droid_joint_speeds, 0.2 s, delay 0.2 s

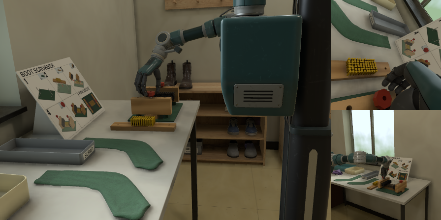R joints 12 100 -25 91 135 -59 -70, 431 -450 888, 0 0 -100, 61 80 0, 49, tips 18 14 125, 21 78 126, 3 78 125, -12 78 122, -28 81 109. Torso joints 602. Base. Camera 72 806 1176, 22 -94 -27, -97 -22 -5

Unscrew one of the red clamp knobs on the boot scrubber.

[-0.02, -0.03, 0.06, -0.02, -0.04, -0.03, 0.03, 0.50, 0.000, 0.000, 0.000, 0.000, 0.000, 0.000, 0.000, 0.000, 0.000, 0.000, 0.000, 0.000, 0.000, 0.000, 0.000, 0.000, 0.000, 0.000, 0.00]
